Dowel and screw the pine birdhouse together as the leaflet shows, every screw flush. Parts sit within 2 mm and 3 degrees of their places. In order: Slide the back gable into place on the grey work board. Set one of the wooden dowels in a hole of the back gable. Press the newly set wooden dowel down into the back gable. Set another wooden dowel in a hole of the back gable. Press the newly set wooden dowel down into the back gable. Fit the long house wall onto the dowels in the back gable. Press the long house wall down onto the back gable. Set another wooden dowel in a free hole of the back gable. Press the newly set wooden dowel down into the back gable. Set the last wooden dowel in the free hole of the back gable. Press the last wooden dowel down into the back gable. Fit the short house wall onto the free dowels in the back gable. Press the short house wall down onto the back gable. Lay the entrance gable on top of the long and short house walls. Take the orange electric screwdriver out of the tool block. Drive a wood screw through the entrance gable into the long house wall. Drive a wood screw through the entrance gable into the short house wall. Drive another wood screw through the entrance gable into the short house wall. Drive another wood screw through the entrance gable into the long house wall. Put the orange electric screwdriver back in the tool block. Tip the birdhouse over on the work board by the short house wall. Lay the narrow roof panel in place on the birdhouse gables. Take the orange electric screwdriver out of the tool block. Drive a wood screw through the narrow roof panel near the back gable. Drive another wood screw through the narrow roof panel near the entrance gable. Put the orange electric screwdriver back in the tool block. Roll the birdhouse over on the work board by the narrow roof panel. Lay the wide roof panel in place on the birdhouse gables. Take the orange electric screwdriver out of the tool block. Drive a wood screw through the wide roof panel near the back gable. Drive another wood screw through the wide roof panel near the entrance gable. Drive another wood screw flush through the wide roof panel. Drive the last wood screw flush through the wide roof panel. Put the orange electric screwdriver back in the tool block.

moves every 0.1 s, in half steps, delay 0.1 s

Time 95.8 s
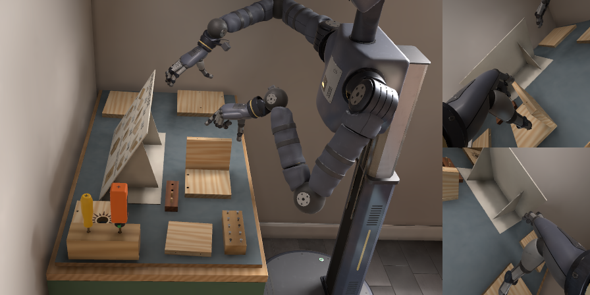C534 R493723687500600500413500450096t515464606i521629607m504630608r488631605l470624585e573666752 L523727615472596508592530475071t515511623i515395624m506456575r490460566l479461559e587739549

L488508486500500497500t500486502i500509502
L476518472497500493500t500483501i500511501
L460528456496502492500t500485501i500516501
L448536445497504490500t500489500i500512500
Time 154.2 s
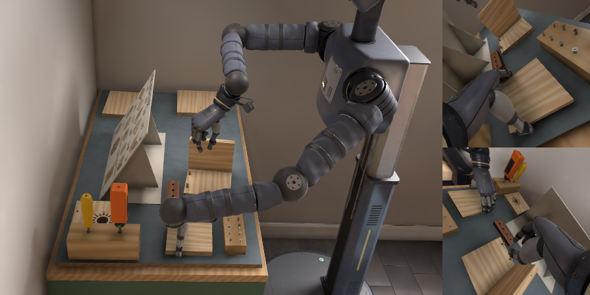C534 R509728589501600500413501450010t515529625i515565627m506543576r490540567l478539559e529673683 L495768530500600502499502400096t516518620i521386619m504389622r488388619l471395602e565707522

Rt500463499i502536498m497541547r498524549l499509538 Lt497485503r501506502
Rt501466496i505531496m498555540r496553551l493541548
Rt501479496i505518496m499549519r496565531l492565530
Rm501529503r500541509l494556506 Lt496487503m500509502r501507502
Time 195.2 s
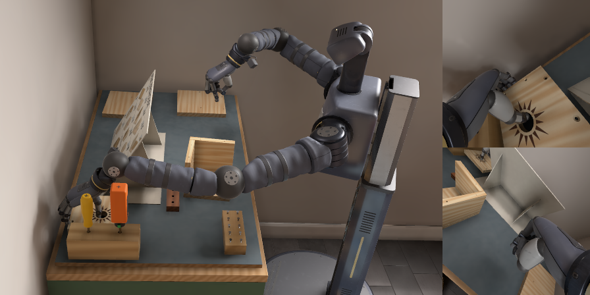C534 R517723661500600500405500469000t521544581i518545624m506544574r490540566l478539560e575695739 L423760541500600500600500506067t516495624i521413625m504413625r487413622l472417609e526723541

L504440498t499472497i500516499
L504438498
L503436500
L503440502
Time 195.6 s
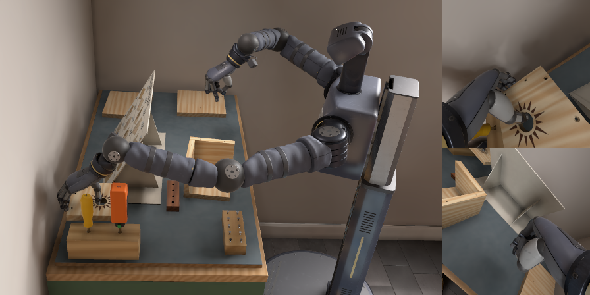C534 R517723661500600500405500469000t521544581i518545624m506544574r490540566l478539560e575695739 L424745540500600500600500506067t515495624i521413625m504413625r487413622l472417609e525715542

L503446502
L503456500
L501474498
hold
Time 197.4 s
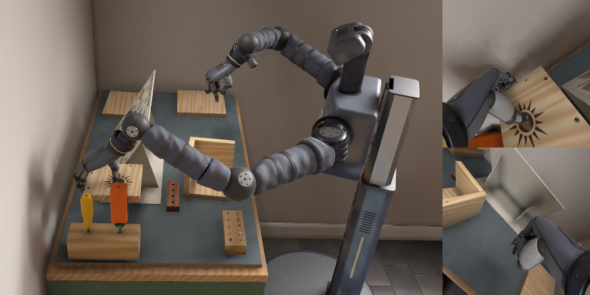C534 R517723661500600500405500469000t521544581i518545624m506544574r490540566l478539560e575694739 L439729540500600499600500506067t515495624i521413625m504413625r487413622l472417609e532715529

L597488506e562508431
L600488505
L600488505
L600490508
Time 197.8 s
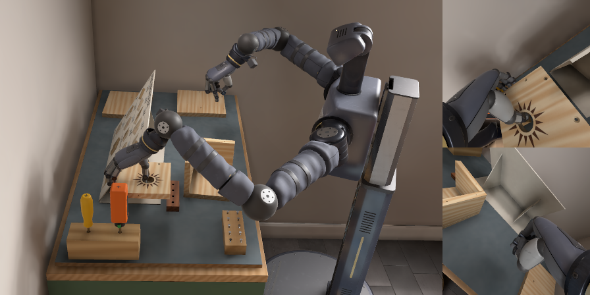C534 R517723661500600500405500469000t521544581i518545624m506544574r490540566l478539560e575694739 L460727542500600499600500506067t515495624i521413625m504413625r487413622l472417609e546717513

L599490517
L595490529
L585490549502504497500
L574492568502506497500
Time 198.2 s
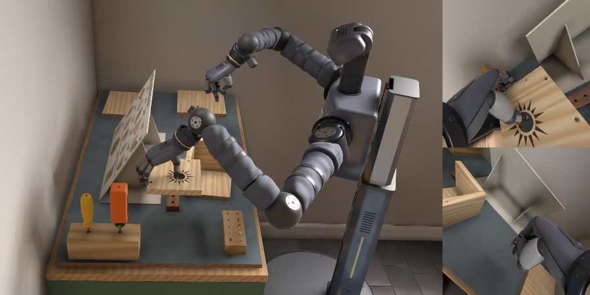C534 R517723661500600500405500469000t521544581i518545624m506544574r490540566l478539560e575694739 L481725547500600500600500505067t515495624i521413625m504413625r487413622l472417609e560714503

L558494584501506498500
L544494596501506498500
L539494600501508498500
L538496601503508500500e440512543
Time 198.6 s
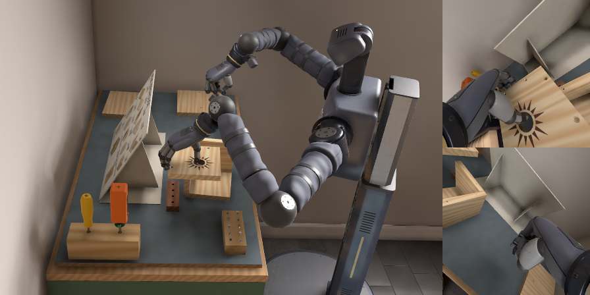C534 R517723661500600500405500469000t521544581i518545624m506544574r490540566l478539560e575694739 L493724566500600500600500500067t515495624i521413625m504413625r487413622l472417609e557715505

L539496600503508500500e439502550
L538496597501508498500e441488551
L534504586501506498500e455480539
L526514566501504498500e467490533
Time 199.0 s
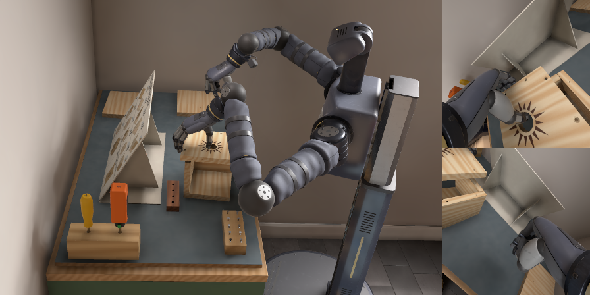C534 R517723661500600500405500469000t521544581i518545624m506544574r490540566l478539560e575694739 L502725589500600501600500494067t515495624i521413625m504413625r487413622l472417609e541714517

L515524538e486500512
L506530512e501508498
L503520500
hold
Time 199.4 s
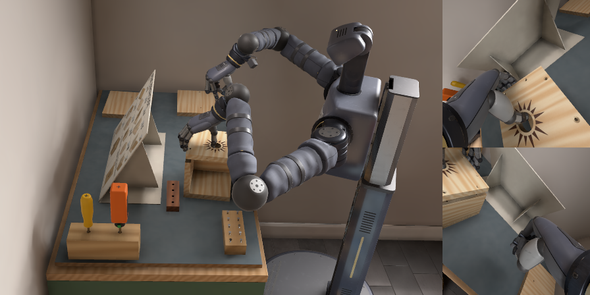C534 R517723661500600500405500469000t521544581i518545624m506544574r490540566l478539560e575694739 L504730594501600502600499493067t515495624i521413625m504413625r487413622l472417609e540715519

hold
hold
L498502503
L496504502
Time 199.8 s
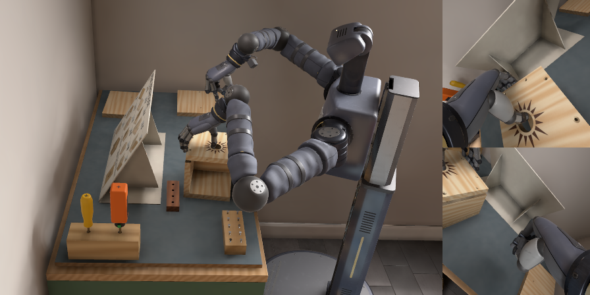C534 R517723661500600500405500469000t521544581i518545624m506544574r490540566l478539560e575694739 L504730594501600502600499493067t515495624i521413625m504413625r487413622l472417609e540715519

L496506502
L499506502498502499500
L502504501
L502504501500500500500
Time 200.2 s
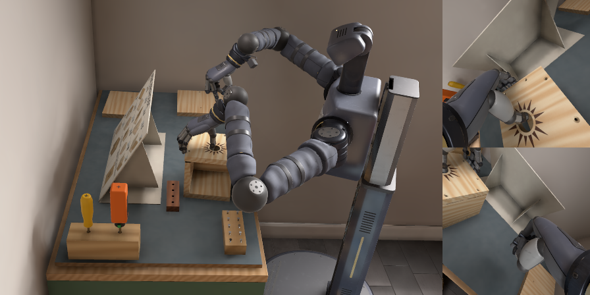C534 R517723661500600500405500469000t521544581i518545624m506544574r490540566l478539560e575694739 L504732595501600501600499492067t515495624i521413625m504413625r487413622l472417609e540716519

L502504501
L501504498
hold
L500500500
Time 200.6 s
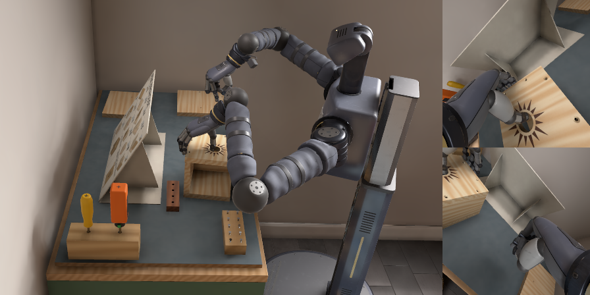C534 R517723661500600500405500469000t521544581i518545624m506544574r490540566l478539560e575694739 L504733595501600501600499493066t515495624i521413625m504413625r487413622l472417609e540716519

hold
hold
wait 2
L501500498
hold
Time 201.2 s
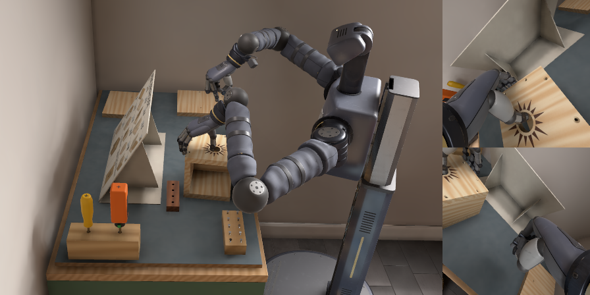C534 R517723661500600500405500469000t521544581i518545624m506544574r490540566l478539560e575694739 L504733595501600501600499493067t515495624i521413625m504413625r487413622l472417609e540716519

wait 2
L500502500t499486500i500508500m501505500r500502500
Lt501500500i500501500m500501500r500501500
Lt500501500i500498500m500498500r500498500l500498500
Lt500502500i500497500m500497500r500497500l500497500
Lt500503500i500496500m500496500r500495500
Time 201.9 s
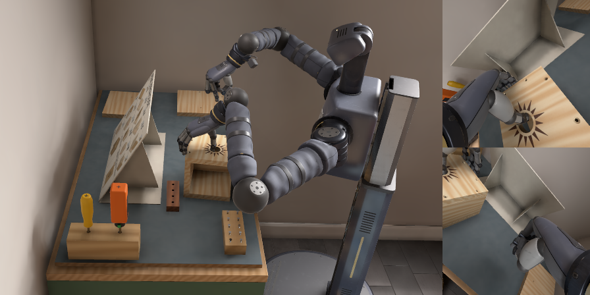C534 R517723661500600500405500469000t521544581i518545624m506544574r490540566l478539560e575694739 L504733595501600501600499493070t515497624i521412625m504412625r487412622l472416609e540716519

Lt500505500i500494500m500494500r500493500l501493499
Ll501491498
Lt500502500
Ll500495498
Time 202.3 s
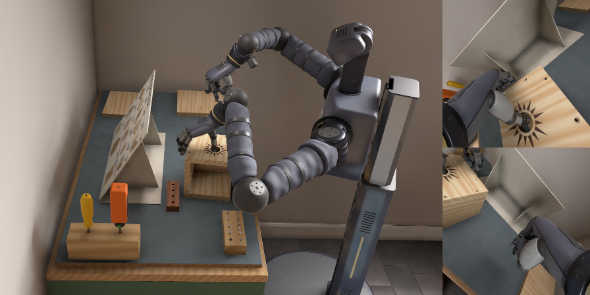C534 R517723661500600500405500469000t521544581i518545624m506544574r490540566l478539560e575694739 L504733595501600501600499493080t515502624i521406625m504406625r487405622l472409608e540716519

Li500499500m500499500
hold
hold
L502486501
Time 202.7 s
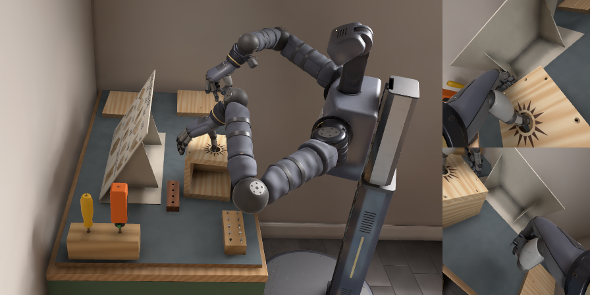C534 R517723661500600500405500469000t521544581i518545624m506544574r490540566l478539560e575694739 L504733595501600501600499493082t515502624i521405625m504405625r487404622l472404606e540716519

L502470501
L500462500
L500464500e494478505
L500478500e498480503
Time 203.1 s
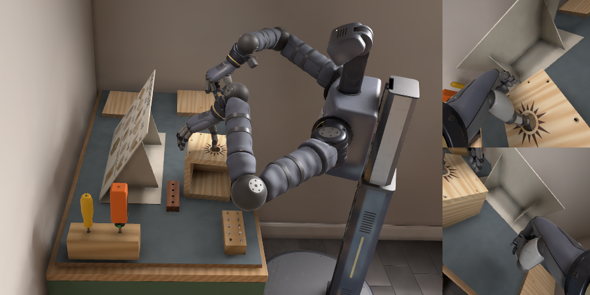C534 R517723661500600500405500469000t521544581i518545624m506544574r490540566l478539560e575694739 L504728595501600501600499493082t515502624i521405625m504405625r487404622l472404606e539715520

hold
R500500500
hold
hold
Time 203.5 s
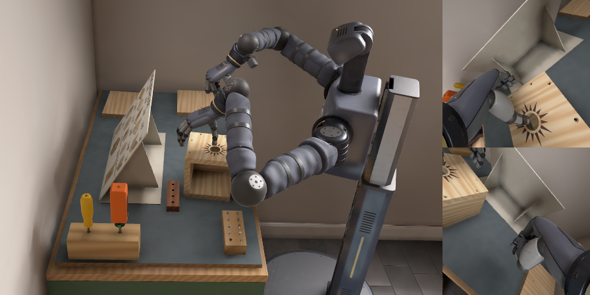C534 R517723661500600500405500469000t521544581i518545624m506544574r490540566l478539560e575694739 L504725595501600501600499493082t515502624i521405625m504405625r487404622l472404606e539712520

hold
Rt500501502i499505502m500500501
Rt500500515i498519505m500501512r500499505l500499501
Rt497484537i499537505m499514535r499501524l500497514
Rt495455542i502549501m498537547r498528550l498510539
Rt495448528i504543496m498557538r498555551l495543547
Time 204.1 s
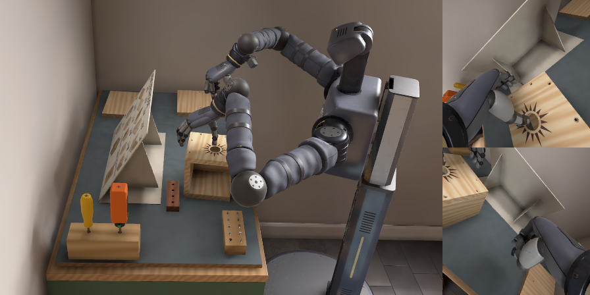C534 R517723661500600500405500469005t519539606i516571629m505548598r489538581l478536568e575694739 L504725595501600501600499493082t515502624i521405625m504405625r487404622l472404606e539712520

Rt497458508i502527495m499544518r498565530l493566528
Rt499479497i503511497m500528502r499540507l496552507
Rm500513499r500521498l499528493
Rl500510495
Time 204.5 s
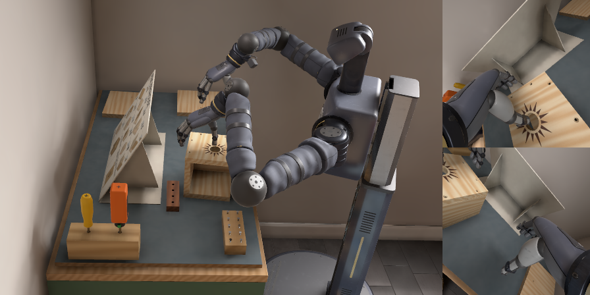C534 R517723661500600500405500469095t515491624i519604625m504599626r487600623l472595607e575694739 L504725595501600501600499493082t515502624i521405625m504405625r487404622l472404606e539712520

hold
hold
hold
Lt500502500i501497500m500498500r501507500l500501501
Lt500506500i502493500m501495501r501533491l502518504
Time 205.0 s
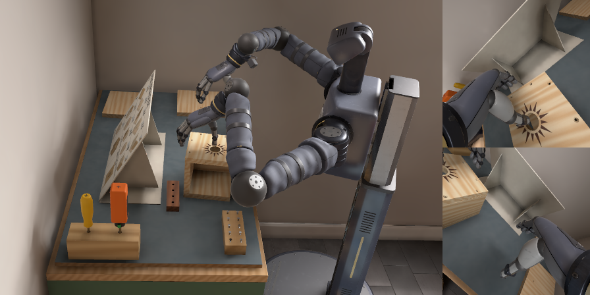C534 R517723661500600500405500469096t515487623i521605624m504606625r488607622l472602603e575694739 L504725595501600501600499493082t515502624i521405625m504405625r487404622l472404606e539712520

Lt500509499i502491499m502491500r502552468l506546494
Lt500508499i502493499m502491500r502545451l507556469
Lr501523455l504538451
Ll501513462
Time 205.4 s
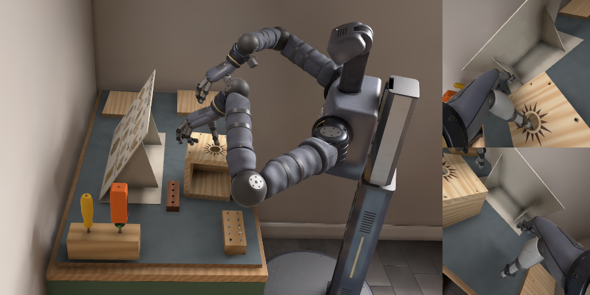C534 R517723661500600500405500469096t515487623i521605624m504606625r488607622l472602603e575694739 L504725595501600501600499493096t515510624i523395625m506397625r489455593l477448601e539712520

Lr501501491l499498482
Lr501500498l500498495
Lr501500498
Ll501500498
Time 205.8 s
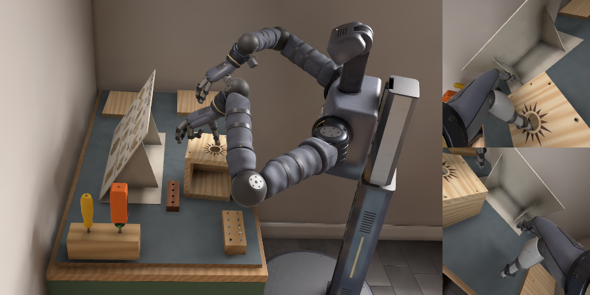C534 R517723661500600500405500469096t515487623i521605624m504606625r488607622l472602603e575694739 L504725595501600501600499493096t515512623i524396625m506394625r490460567l478460561e539712520

Rt500505502i500499501m500498500r500498500l500498501 Lt500496501i500502501m500501500
R509500487499498502500t500510502i500496501m500495500r500495500l500495503 L497484493t500485502i500510501m500510500
R519500470496494505500i500495501e497502498 L490462483t500483502i500512501m500512500e509474491
R526500457496492509500t500505500i500496500m500495500r500496499l500495502 L480442466i500511500m500512500e515466483
R530500452495492511500t500502500i500500499m500495500r500497499 L470430449500498500500t500497500i500507499m500505500e514470488
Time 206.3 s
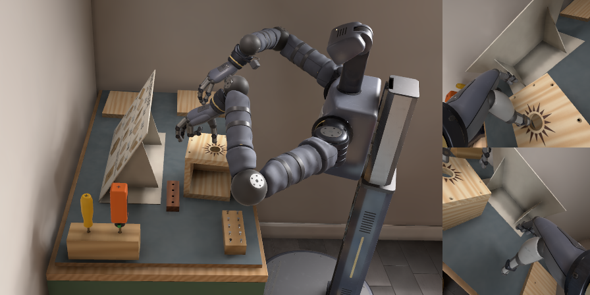C534 R519723658498600499406498467091t515494624i521599626m504602625r488603622l472598606e575694739 L503721593501600501600499493082t515500625i524405626m506402625r490460566l479461560e539710520

R531500451495492511500m500495500r500496500l500498501 L457440430499496502500t500498499i500502499m500505500
R529502449493492510500i500504498m500495500r500495500l500494502 L446460414500494503500t500500499i500498500m500501500
R528502451493492510500i500504498m500495500r500494500l500489502 L442478403500494503500t500491500i500502501m500505500r500500499l500500498
R530502452495492511500t500500499i500504498m500495500l500491502 L439492399499496502500t500499500i500501500m500501500r499500500l500500499
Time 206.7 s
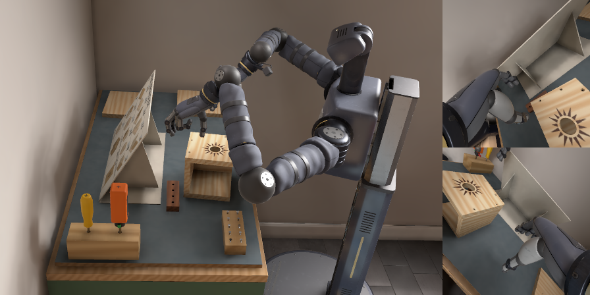C534 R526723645489599493409488461083t515498625i521595627m504596625r488597622l472592608e572694735 L492708576500600501600500496071t515495624i524409625m506409625r490460566l479461560e546706513

R530500452495492511500t500503500i500509498m500495500r500495500l500494500 L441498401499496502500t500491500i500506500m500504500r500500499l500500499
R530500452495492511500t500504500m500495500r500494500l500495500 L440500402500494503500t500504500i500500499m500501500r500500501l500500501
R530502452493492510500t500504500m500495500 L440500402500494503500
R530502452494492508500t500503500m500495500r500495500l500495500 L441500401499494502500i500498500e510496493
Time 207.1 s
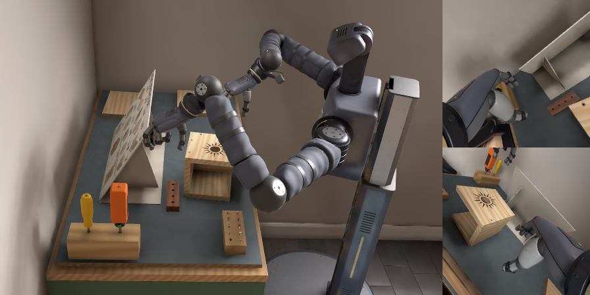C534 R531723636482598489412479456080t515499625i521600626m504591625r488591621l472582609e569694732 L480707556499600501600501499061t515489624i524413625m506412625r490460565l478461559e550707510

R530502452496492509500t500503500m500495500r500495500l500495500 L440500402499494502500t500502500e505492496
R530502452495492511500t500503500m500495500r500495500l500495500 L440500402499494504500e492498504
R530502452493492510500t500503500m500495500r500495500l500495500 L440500405
R530502452493492510500t500503500m500495500r500495500l500495500 L443502412499496502500
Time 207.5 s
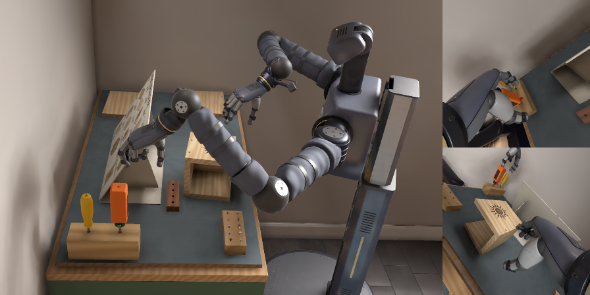C534 R537723625476596484417471452075t515503625i521602625m504585625r488585621l472576609e564694725 L467707534498600501600502503068t515495625i524411625m506412625r490460566l478461560e551707509

R528502454495492511500t500503500m500495500r500495500l500495500 L454500427499494502500
R528502454495492511500t500503500m500495500r500495500l500495500 L466498448
R530504452493492510500t500503500m500495500r500495500l500495500e483496455 L479498470
R530506452493492510500t500503500m500495500r500495500l500495500 L493498490
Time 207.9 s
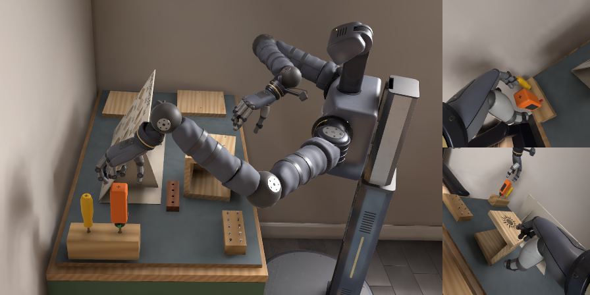C534 R543724614469593478423462449068t515507625i521602625m504579625r488579621l472570609e560694717 L456708517498600502600502506068t515495625i524411625m506412625r490460566l478461560e546705513

R527514453493492513500t500504500m500495500r500495500l500495500
R523528455491492516500m500495500r500495500l500495500
R514542461488492516500t500504500m500495500r500495500l500495500
R505552469487494515500t500505500m500495500r500495500l501495500
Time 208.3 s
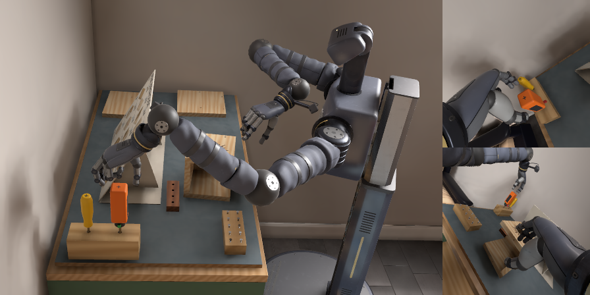C534 R549728602461587469432450447061t515511625i521602625m504572625r488572621l472563609e554699705 L455707515497600501600503506068t515495625i524411625m506412625r490460566l478461560e546705514

R502560477488496513500m500495500r500496500l501495500
R500562480489496515500t500505500m500495500r500496500l500495500e493560485 Le500500500
R496562485489496515500t500505500m500495500r500496500l500495500e497558493 Le500500500
R495562489488496513500t500506500m500495500r500496500l500495500e503564500
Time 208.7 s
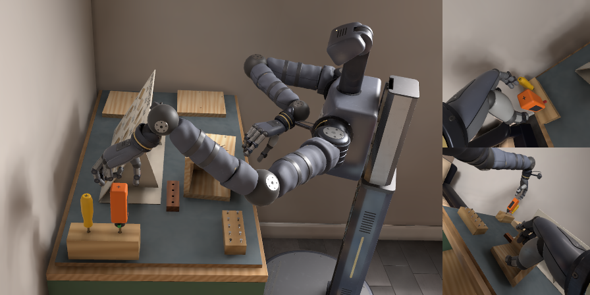C534 R549740597454580462438440449054t515515625i521602625m504566625r488568621l473558609e553710702 L455708516497600501600503506068t515495625i524411625m506412625r490460566l478461560e546705514

R496562495489498512500t499506500m500495500r500496500e506562499
R496562499489500512500t499506500m500495500r500496500e508560503
R490556497490500510500t500506500m500495500r500496500e509554504
R483550493493500510500t500506500m500494500r500496500e509546501
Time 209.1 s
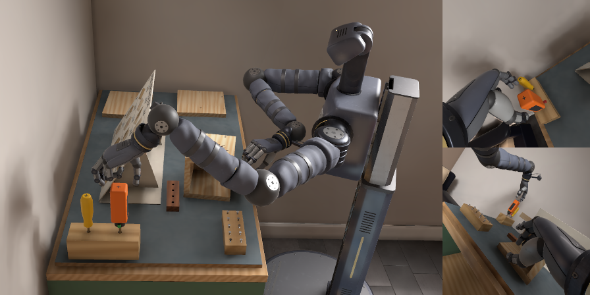C534 R548753595447572454445430454044t515522625i521602625m504560626r488563621l472553609e554724702 L455708516497600501600503506068t515495625i524411625m506412625r490460566l478461560e546705514

R475534487495500506500t500506500m500494500r500496500e504524495
R468514482t500506500m500494500r500496500
R464504479t500506500m500495500r500496500
R462502477t500506500r500495500e500506490
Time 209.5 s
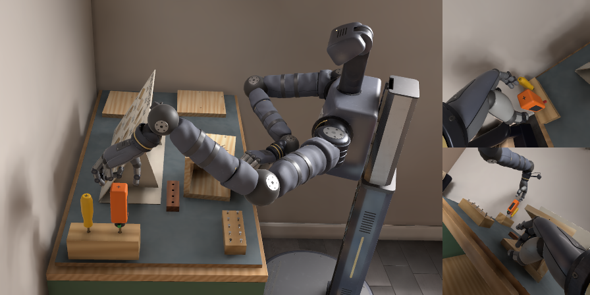C534 R543761592444567452449426456034t515529625i521602625m504553626r488558621l472553609e555730701 L455708516497600501600503506068t515495625i524411625m506412625r490460566l478461560e546705514

R462500477t500506499r500495500e505522494
R464500479t500506499r500495500e508532496
R465500480t500505500e509534494
R465500480e510536493
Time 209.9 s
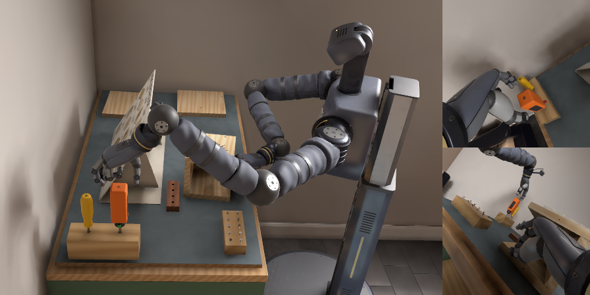C534 R534761587444567452449426456025t515536624i521602625m504550626r488552622l472553609e555733699 L455708516497600501600503506068t515495625i524411625m506412625r490460566l478461560e546705514

R476500485t500503500e507526493
Rt500505500
Rt501510496i500496501m500498498r500520500l500519500
Rt500501500i500501500m500500499r499517500l500517500
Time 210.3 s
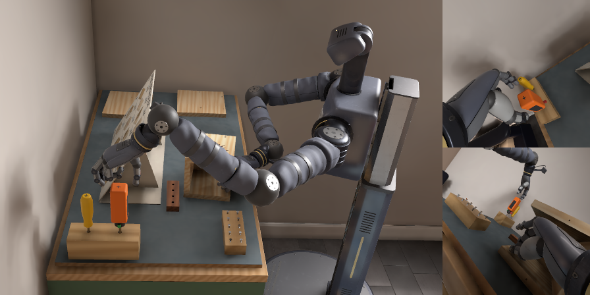C534 R529761584444568452449426456021t515540625i521602625m504550626r488550622l472553609e557739698 L455708516497600501600503506068t515495625i524411625m506412625r490460566l478461560e546705514

Rt499501500i500498500r500497500l500497500
Rr500495500l501493499
Rr500494500l501493499
Rr500494499l501494499
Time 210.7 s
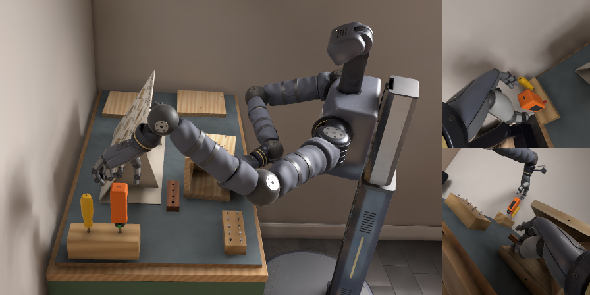C534 R529761584444567452449426456015t515543624i520597627m504550625r487557622l471559610e557739698 L455708516497600501600503506068t515495625i524411625m506412625r490460566l478461560e546705514

Ri501504498r500494500l500495500
Rt500503499i501505499r500500501l499500501
Rt503526486i500492501m501493496r500519500l500520500
Rt507544468i499477502m501487492
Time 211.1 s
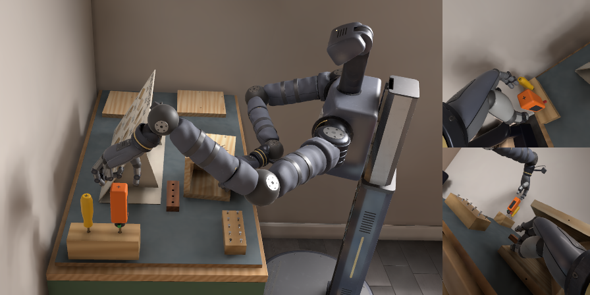C534 R529761584444567452449426456014t516545624i521596627m504551625r487554622l472556610e557739698 L455708516497600501600503506068t515495625i524411625m506412625r490460566l478461560e546705514

Rt510548456i499466500m501483489l501515499
Rt504525478i499478500m500489494
Rt501506495i500488500m500498500r500501500
Rt496468517i500516496m499514509r500494500l500495500
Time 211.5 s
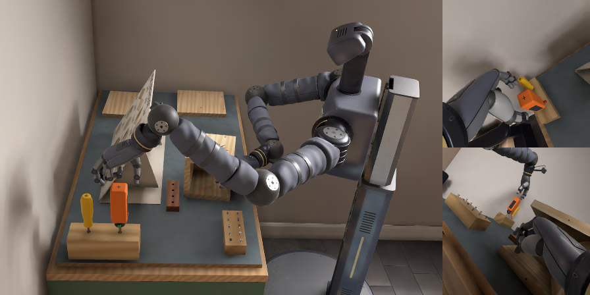C534 R529761584444567452449426456000t519574607i521582629m505536616r487572622l472574609e557739698 L455708516497600501600503506068t515495625i524411625m506412625r490460566l478461560e546705514

Rt496468517i501516496r500494500
Ri501515496r500494500l500495500
Ri500503498r500494500l500495500 L499510502498500499500
Ri500496500r500494500l500495500 L496528502498500496500
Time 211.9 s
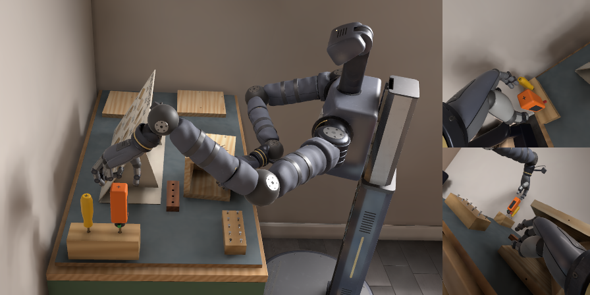C534 R529761584444567452449426456012t517546623i522597625m504549624r487566622l472569609e557739698 L455708516497600501600503506068t515495625i524411625m506412625r490460566l478461560e546706513

Rt498497501i500494500r500494500l500495500 L496544502499500494500
Ri500494500r500494500l501495500 L499554502
Ri500495500r500494500l501495500 L500558500
R500500500i500494500r500494500l500495500 L501558498
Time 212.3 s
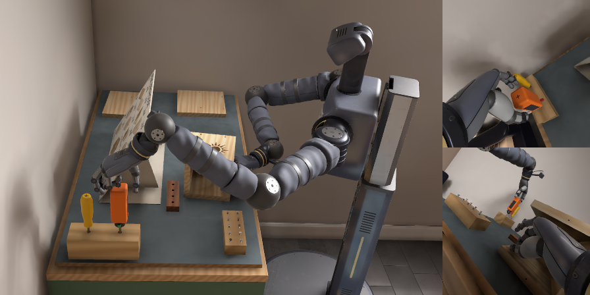C534 R529761584444567452449426456013t515542625i521591625m504550625r487559622l472563609e557739698 L455717516500600500600500506068t515495625i524411625m506412625r490460566l478461560e547709512

Ri500494500r500494500l500495500 L501552498
Rt499500500i500494500l500495500 L502546501
Ri500494500l500495500 L502530501
Ri500495500l500496500
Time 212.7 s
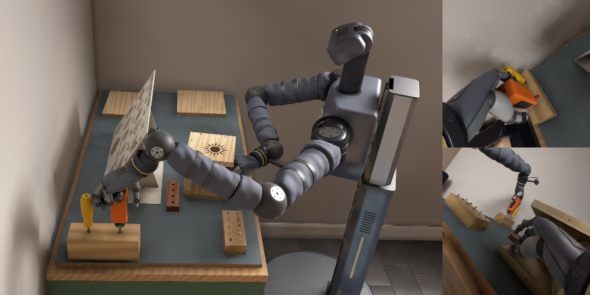C534 R529761584444567452449426456010t515542625i521584625m504550625r487552622l472557609e557739698 L455728516500600500600500506068t515495625i524411625m506412625r490460566l478461560e551713509

Ri500495500 L499500502
Ri500495500
Ri500495500
Ri500495500
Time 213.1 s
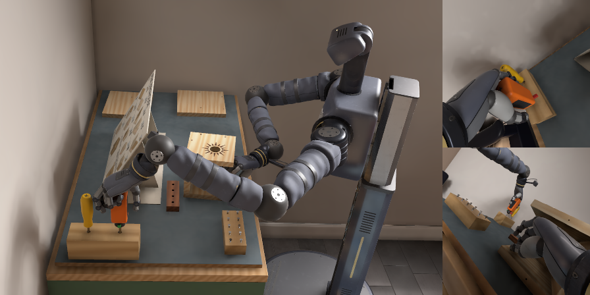C534 R529761584444567452449426456007t515542625i521578625m504550625r487552622l472553609e557739698 L455730516500600500600500506068t515495625i524411625m506412625r490460566l478461560e552713509

Ri500496500 Lt500497500i500504500m500504500
Rt499500500i500496500 Lt500496500i500505500m500505500
Ri500496500 Lt500496500
Ri500496500 Lt500496500i500505500m500505500
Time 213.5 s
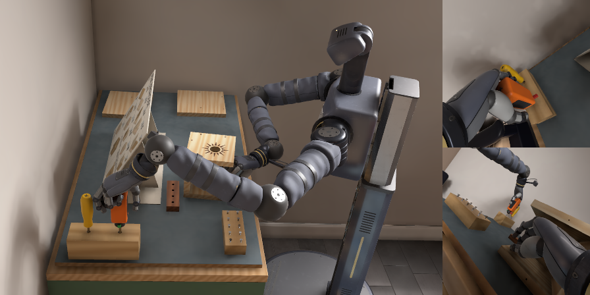C534 R529761584444567452449426456004t515542625i521573625m504550625r487552622l472553609e557739698 L455730516500600500600500506063t515493625i524414625m506415625r490460566l478461560e552713509

Ri500496500 Lt500496500i500505500m500505500
Ri500496500 Lt500496500i500505500m500505500
Ri500496500 Lt500496500i500505500m500505500
Ri500496500 Lt500496500i500505500m500505500
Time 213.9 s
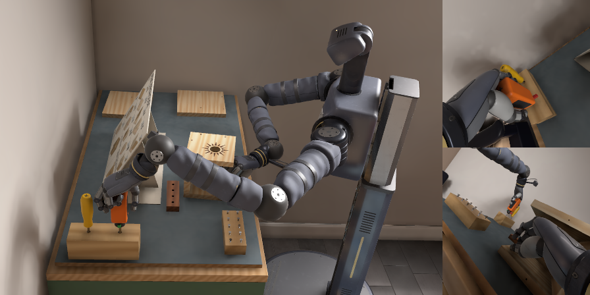C534 R529761584444567452449426456001t515542625i521568625m504550625r487552622l472553609e557739698 L455730516500600500600500506052t515488625i524420625m506421625r490460566l478461560e552713509

Ri500496500 Lt500496500i500505500m500505500
Ri500496500 Lt500496500i500505500m500505500
Ri500496500 Lt500496500i500505500m500505500
Ri500496500 Lt500495500i500505500m501500500
